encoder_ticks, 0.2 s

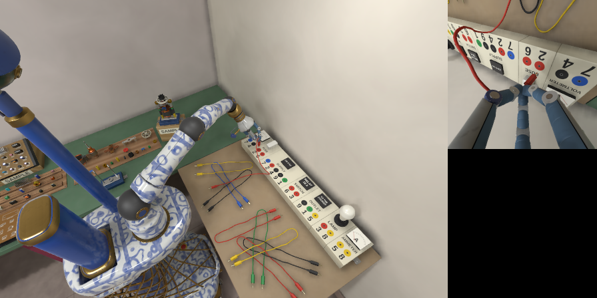R joints -18 65 22 55 -62 70 -13, 699 174 147, 37 -48 -80, 44 85 -30, 0, tips 0 -6 147, 4 4 147, -7 6 148. Torso joints 587. Base. Camera 232 -505 1052, 24 60 -76, 88 -47 -10
1838,2785,2300,2672,1340,2843,1897,0,0,-6,147,4,4,147,-7,6,148,587,0,0,2048

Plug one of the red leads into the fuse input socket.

1838,2788,2298,2676,1338,2838,1901,0,0,0,144,-2,-1,143,1,-1,143,587,0,0,2048
